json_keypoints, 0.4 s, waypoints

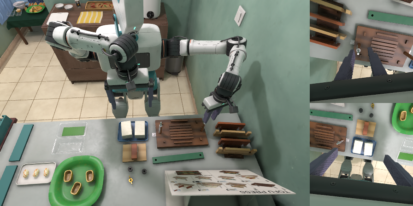R 440 12 1158, 0 0 -100, 0 -100 0, 128. L 434 369 993, 0 -1 -100, 31 -95 1, 36. Base. Camera 849 53 1712, -59 7 -80, 9 100 2
{"right": {"points": [440.3, 11.5, 1277.7, 440.3, 85.6, 1157.8, 440.4, -62.4, 1157.6]}, "left": {"points": [433.4, 369.6, 1112.8, 442.2, 342.1, 993.0, 424.9, 395.1, 992.6]}, "base": [0.0, 0.0, 0.000]}

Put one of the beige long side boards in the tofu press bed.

{"right": {"points": [440.4, 11.6, 1277.6, 440.4, 85.6, 1157.7, 440.5, -62.4, 1157.6]}, "left": {"points": [441.3, 435.8, 1076.9, 456.8, 418.9, 957.0, 425.4, 452.1, 956.9]}, "base": [-0.3, 0.0, 0.000]}
